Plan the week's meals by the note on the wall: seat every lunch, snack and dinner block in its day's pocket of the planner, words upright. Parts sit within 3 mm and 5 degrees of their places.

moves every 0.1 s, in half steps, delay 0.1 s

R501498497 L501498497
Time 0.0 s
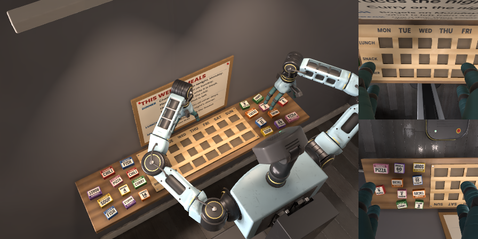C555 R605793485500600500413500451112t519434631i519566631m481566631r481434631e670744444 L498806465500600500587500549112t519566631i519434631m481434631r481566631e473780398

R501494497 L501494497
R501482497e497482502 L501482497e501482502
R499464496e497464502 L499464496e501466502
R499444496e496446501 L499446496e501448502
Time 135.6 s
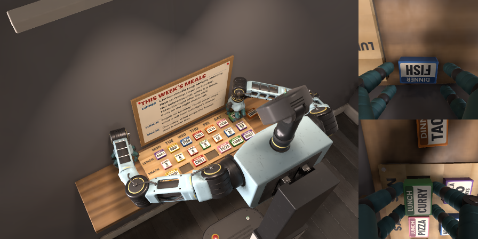C555 R563854507500600500549500413032t519476631i519524631m481524631r481476631e638803488 L429855444497600504411500455066t519542631i519459631m481459631r481541631e461783373

R503522498 L503522498
R502516499 L503520498
R503510498
hold
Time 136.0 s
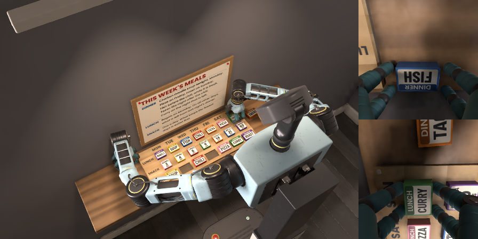C555 R563857507500600500549500413032t519476631i519524631m481524631r481476631e637804487 L430859444498600504411500455066t519542631i519459631m481459631r481541631e462784373

L503500501
hold
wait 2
Rt500508498i500487496m500487496r500513496 Lt500494500i500506500m500505500r500495500
Rt500501500i500501500m500501500r500501500
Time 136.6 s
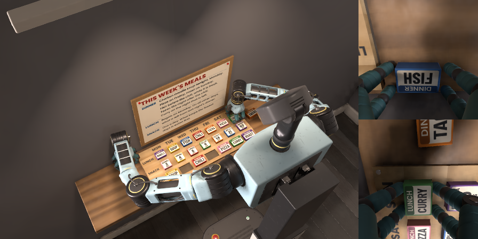C555 R563857507500600500549500413033t519476631i519524631m481524631r481476631e638804487 L430859444497600504411500455065t519540631i519460631m481460631r481541631e462784373

Rt500498500i500502500m500502500r500498500 Lm500505500r500495500
Rt500496500i500504500m500504500r500496500 Lt500495500i500505500m500505500r500495500
Rr500496500 Lt500500501i500500501m500501500r500495500
Lt500496500i500506500m500506500r500494500
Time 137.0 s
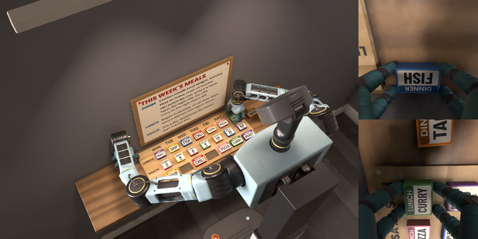C555 R563857507500600500549500413039t519472631i519527631m481528631r481473631e638804487 L430859444497600504411500455057t519536631i519463631m481463631r481537631e462784373

Lt500490499i500517498m500516498r500485498
Rr500497500 Lt500483497i500527494m500526495r500476495
R503490501m500501500 L503488498t500483497i500527494m500527494r500474494
R503472501i500501500 L503470498e494484499
R509456503i500502500 L506452494
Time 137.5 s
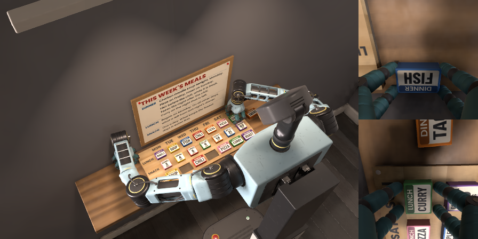C555 R563856507500600500549500413041t519471631i519529631m481529631r481471631e638803487 L430857444497600504411500455054t519535631i519465631m481465631r481535631e461784373

R523450506500498500500i500501500 L510442486
R548454514500496500500t500499500 L521444470500498500500
R576466524500492500500 L532454450499496498500
R598484531500490500500 L539472436499494498500
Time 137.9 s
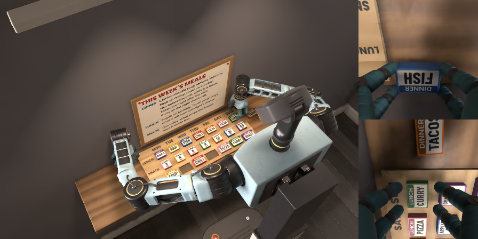C555 R569848509500600500551500414043t519471631i519529631m481530631r481470631e643800488 L432849440497600504411499454054t519535631i519465631m481465631r481535631e460779367

R605502536500490500500 L543492431499494498500
R595518531499492498500 L538508438
R570530523499494498500 L528518452499496498500
R545530513 L519518471
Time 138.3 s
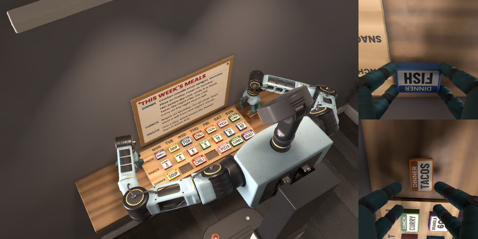C555 R585850514500600500555500417043t519471631i519529631m481530631r481470631e656796486 L438849430497600504413499452054t519535631i519465631m481465631r481535631e461774356

R522520507500498500500 L509512484
hold
hold
hold
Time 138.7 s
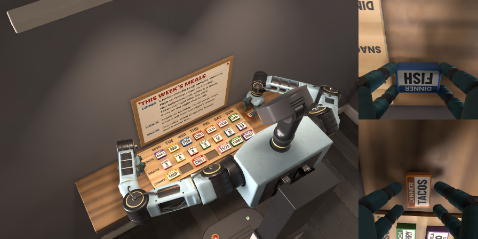C555 R587853515500600500556500417043t519471631i519529631m481530631r481470631e658796485 L439850428498600504413500451054t519535631i519465631m481465631r481535631e462774355

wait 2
R502504499t500498500i500502500m500502500r500498500 L500512500
R502508499 L500524500
R502512496 L500530500
R501514497 L500530500
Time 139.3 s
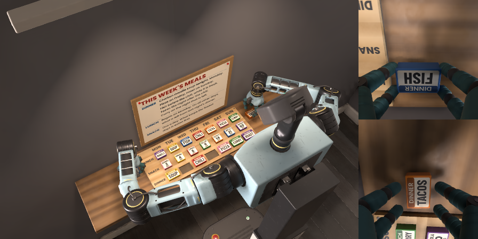C555 R587853515500600500556500417046t519469631i519531631m481531631r481469631e658796485 L439853428498600504413500451054t519535631i519465631m481465631r481535631e461775356

R502518499 L502526499
R502522499 L503524498
R503524498 L502520499501500502500
R503520498 L502516499
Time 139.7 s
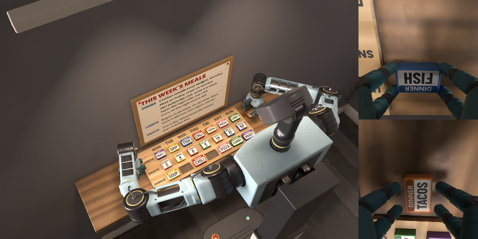C555 R587857515500600500556500417046t519469631i519531631m481531631r481469631e658797485 L439857428498600504413500451054t519535631i519465631m481465631r481535631e462777357

R502514499
hold
hold
L502502499
